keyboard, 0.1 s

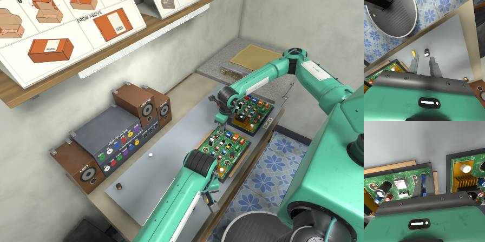R 174 814 708, -1 100 1, 62 0 78, 8. L 28 699 296, 0 100 0, -98 0 -18, 29. Base. Camera 867, -3 73 68, 100 4 0

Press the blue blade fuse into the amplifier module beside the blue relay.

R> r3 x8
